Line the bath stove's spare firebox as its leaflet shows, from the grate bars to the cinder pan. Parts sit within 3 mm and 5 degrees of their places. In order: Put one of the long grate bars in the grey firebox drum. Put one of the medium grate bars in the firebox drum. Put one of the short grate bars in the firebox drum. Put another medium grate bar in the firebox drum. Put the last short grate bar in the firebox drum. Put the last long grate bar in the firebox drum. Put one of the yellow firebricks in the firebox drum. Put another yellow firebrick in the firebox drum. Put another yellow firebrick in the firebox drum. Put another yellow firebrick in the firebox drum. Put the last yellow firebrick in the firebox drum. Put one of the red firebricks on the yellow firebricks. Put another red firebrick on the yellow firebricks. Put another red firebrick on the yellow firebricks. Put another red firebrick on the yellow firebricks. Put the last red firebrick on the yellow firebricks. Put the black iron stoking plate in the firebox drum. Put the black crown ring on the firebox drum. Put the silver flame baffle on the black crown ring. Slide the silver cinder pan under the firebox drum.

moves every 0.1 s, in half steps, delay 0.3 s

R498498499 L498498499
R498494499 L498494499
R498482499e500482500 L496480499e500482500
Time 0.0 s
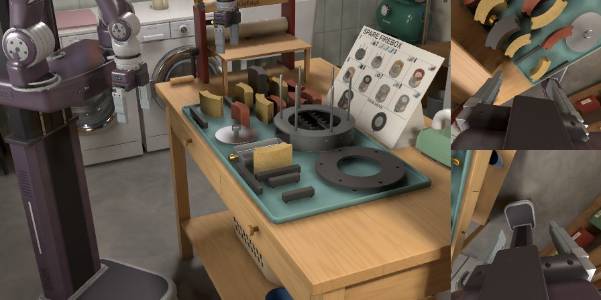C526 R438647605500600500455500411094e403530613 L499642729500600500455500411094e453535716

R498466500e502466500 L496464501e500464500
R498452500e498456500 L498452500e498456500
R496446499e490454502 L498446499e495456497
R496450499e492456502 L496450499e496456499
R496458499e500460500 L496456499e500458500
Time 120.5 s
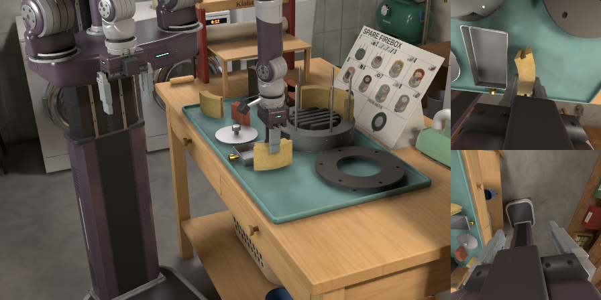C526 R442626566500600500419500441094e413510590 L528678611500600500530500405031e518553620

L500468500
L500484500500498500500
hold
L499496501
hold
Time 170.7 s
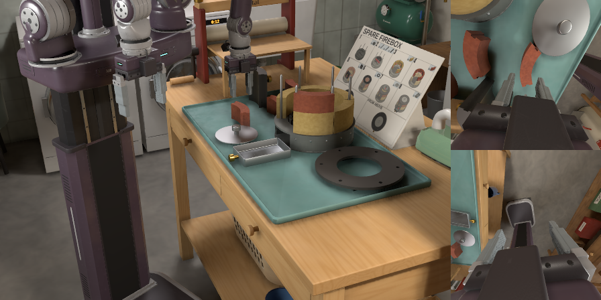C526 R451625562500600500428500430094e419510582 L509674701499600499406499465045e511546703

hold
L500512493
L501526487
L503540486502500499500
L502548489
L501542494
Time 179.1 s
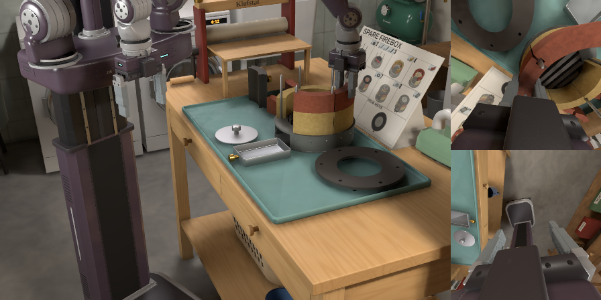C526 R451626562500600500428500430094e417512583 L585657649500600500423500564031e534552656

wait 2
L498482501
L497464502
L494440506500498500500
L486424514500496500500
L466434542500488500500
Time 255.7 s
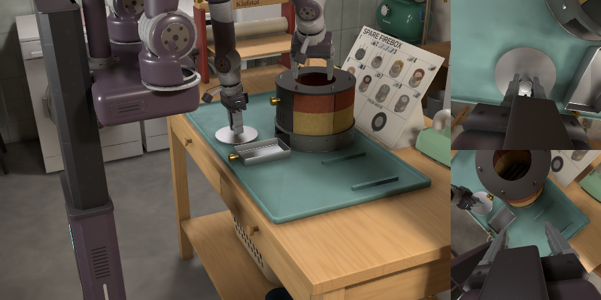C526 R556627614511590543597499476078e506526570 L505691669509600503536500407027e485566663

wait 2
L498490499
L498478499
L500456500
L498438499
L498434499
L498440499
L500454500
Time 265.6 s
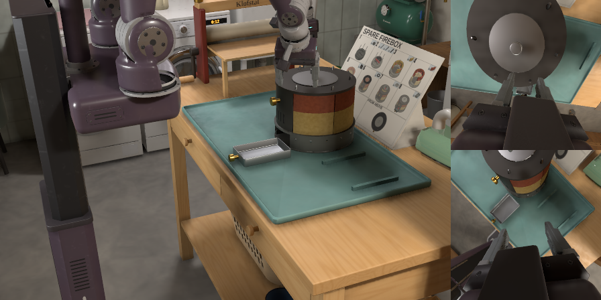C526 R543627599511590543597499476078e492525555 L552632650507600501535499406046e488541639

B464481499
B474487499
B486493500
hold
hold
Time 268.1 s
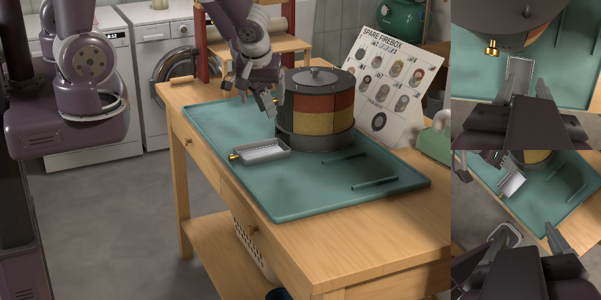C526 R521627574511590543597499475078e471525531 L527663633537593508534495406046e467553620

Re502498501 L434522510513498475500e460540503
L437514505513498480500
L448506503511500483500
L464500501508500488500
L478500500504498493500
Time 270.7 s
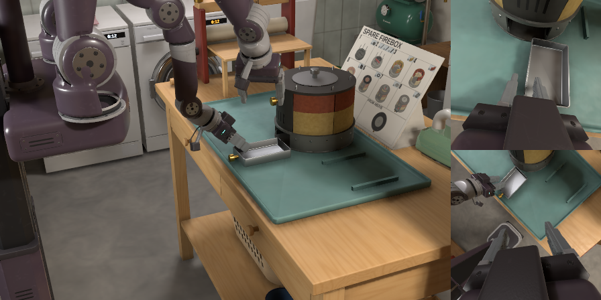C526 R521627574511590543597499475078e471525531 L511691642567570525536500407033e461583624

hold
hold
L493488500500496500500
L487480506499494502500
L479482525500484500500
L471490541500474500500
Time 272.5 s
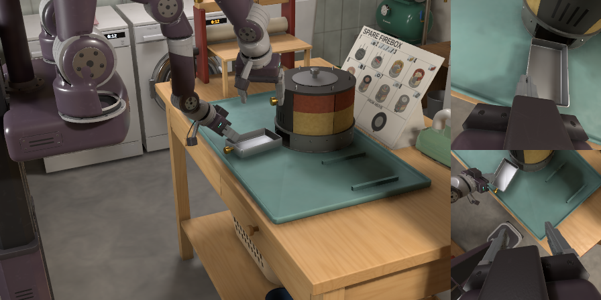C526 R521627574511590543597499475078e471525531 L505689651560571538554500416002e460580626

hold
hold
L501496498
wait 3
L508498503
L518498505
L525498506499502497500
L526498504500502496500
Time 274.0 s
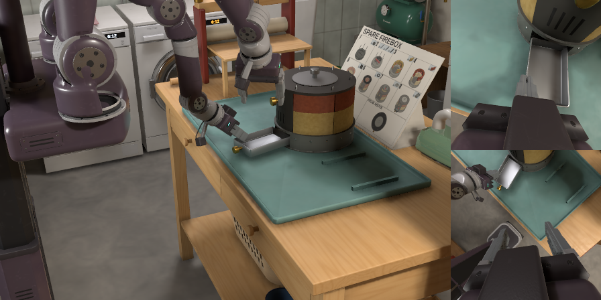C526 R521627574511590543597499475078e471525531 L512689652561570538553500415002e461582625

L524496522499520497500
L532496528501518498500
L540496530501516498500
L548496528501510498500
L552496523
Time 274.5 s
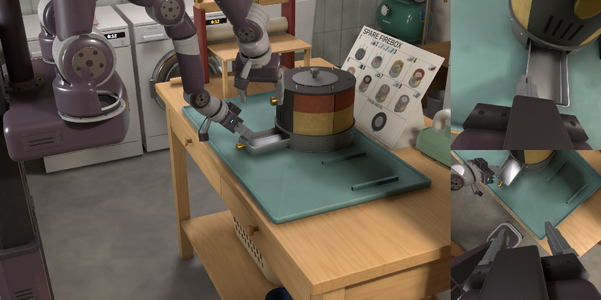C526 R521627574512590543597499475078e471525531 L516689657565570530542499409002e460583632

L543498518
L530500512
L514500504
hold
L498498499
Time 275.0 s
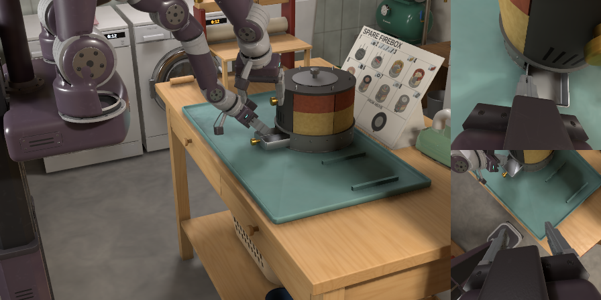C526 R521627574512590543597499475078e471525531 L529689664567570525535500406002e462588636

hold
L498498499500500500540
hold
hold
hold
L498498499
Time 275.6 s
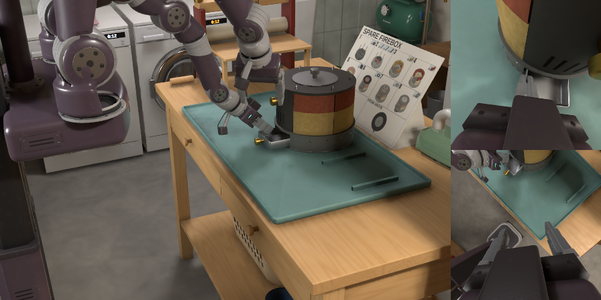C526 R521627574511590543597499475078e471525531 L531690665567570525535500406017e462589636

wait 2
L495488497
L490478494
L482468484
L472464473499500502500
L463478457
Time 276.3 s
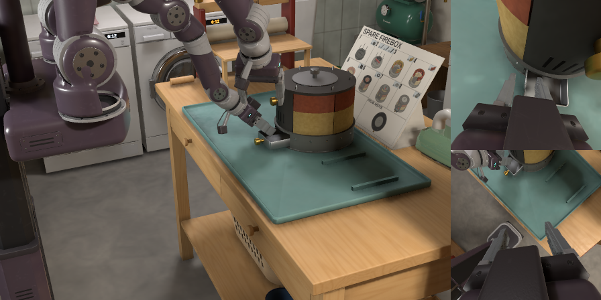C526 R521627574511590543597499475078e471525531 L531688665567570525535500406042e462588636

L457498444
L458512440
L466518445501502503500
L489524469
L507530493
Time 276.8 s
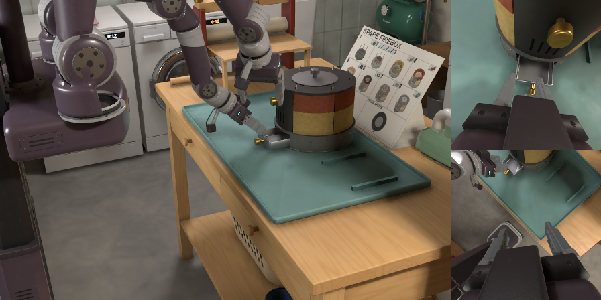C526 R521627574511590543597499475078e471525531 L522684654567570525535500406042e461579632

L514526504
L511518505
L506508502
hold
hold
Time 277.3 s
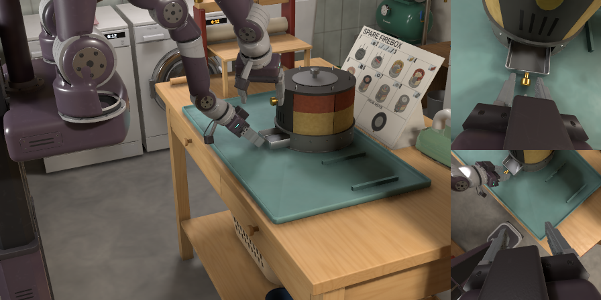C526 R521627574511590543597499475078e471525531 L521691650566571524534500406042e462584628

hold
hold
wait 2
L498498499500500500460
L497498498500500500460
L498498499500500500469
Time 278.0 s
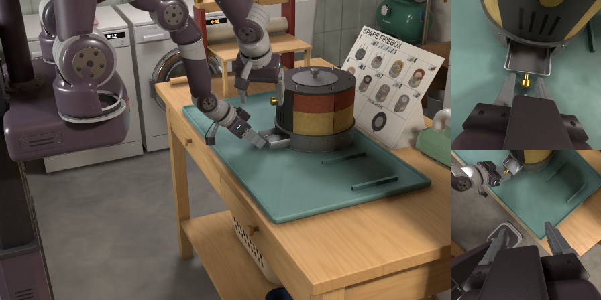C526 R521627574511590543597499475078e471525531 L522692650566571524534500406042e462586628

hold
hold
hold
L511498505
L525498509
L540498516
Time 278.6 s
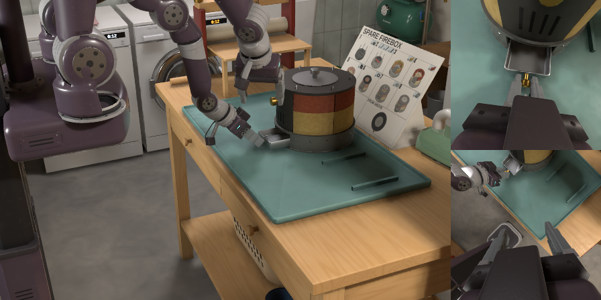C526 R521627574511590543597499475078e471525531 L522692650566571524534500406021e462586628

L546498517
L542498515
L533498512
L522498510
L515498507
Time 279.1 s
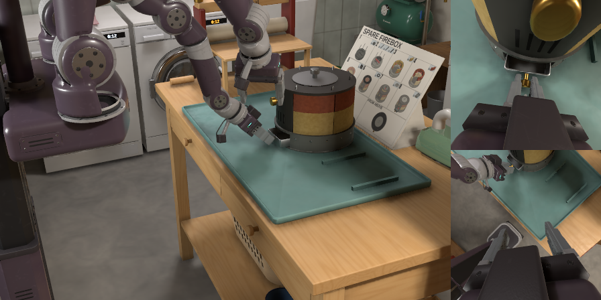C526 R521627574512590543597499475078e471525531 L531692653566571524534500406021e464588629

hold
hold
hold
L502498501
L503498502
L503498502
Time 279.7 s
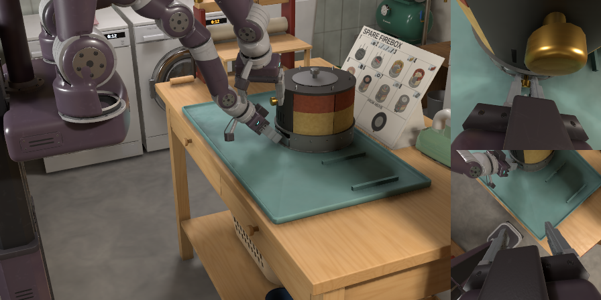C526 R521627574511590543597499475078e471525531 L536692655566571524534500406021e465590629

hold
hold
L502498501501500498539
hold
hold
hold
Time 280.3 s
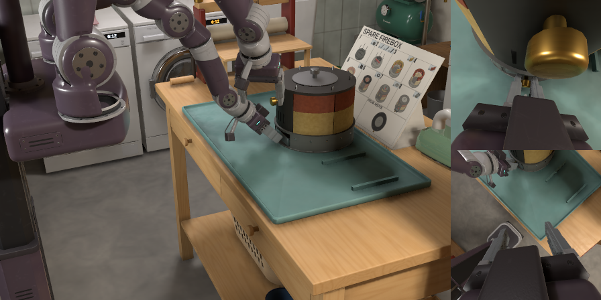C526 R521627574511590543597499475078e471525531 L536692655566571524534500406021e466591629

hold
hold
hold
hold
L489490495
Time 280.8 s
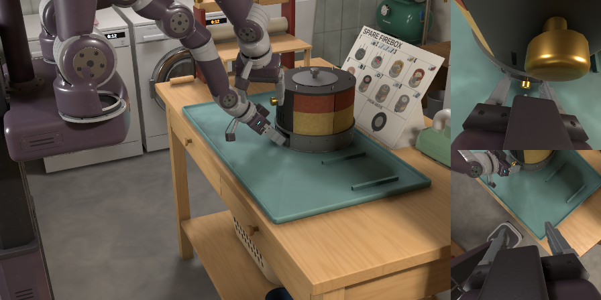C526 R521627574511590543597499475078e471525531 L537692655566571524534500406060e466591629

L479480492
L470464488499498497500
L462450485
L462434485
L464422486
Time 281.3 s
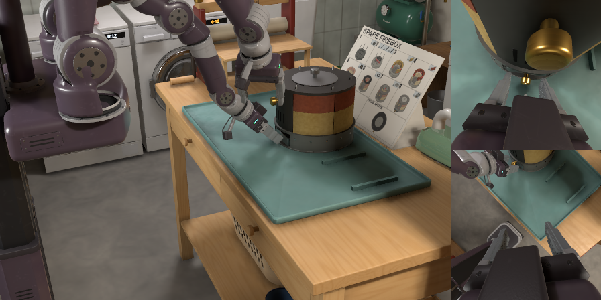C526 R521627574511590543597499475078e471525531 L534689654567571524534500406060e465588629

L464416486
L465414487
L468420487
L471428489
L478448493
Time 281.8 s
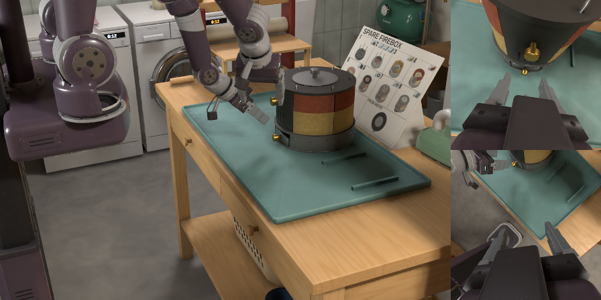C526 R521627574511590543597500475078e471525531 L523669650567570525535500406060e461567627

L486468496
L494486498
L498494499
hold
hold
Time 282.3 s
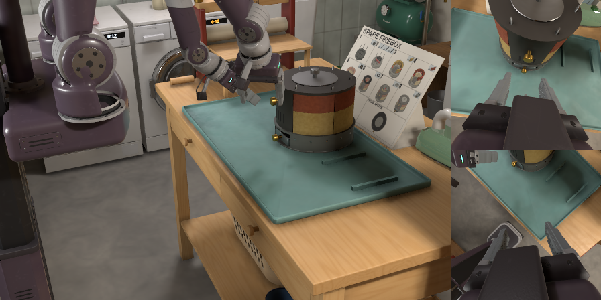C526 R521627574511590543597499475078e471525531 L518655648567570525535500406060e454551625

hold
L498498499
hold
hold
hold
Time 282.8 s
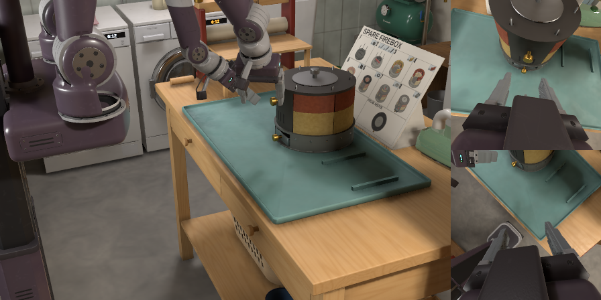C526 R521627574511590543597499475078e471525531 L518655648567570525535500406060e454551625

hold
hold
hold
hold
hold
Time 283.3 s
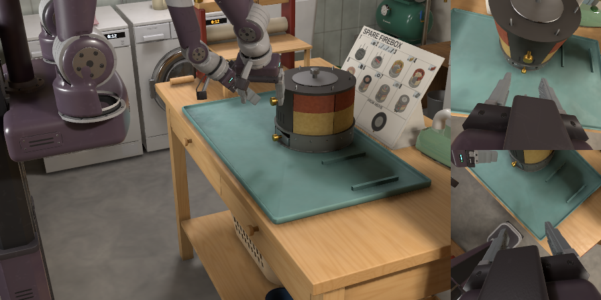C526 R521627574511590543597499475078e471525531 L518655648567570525535500406060e454551625

done
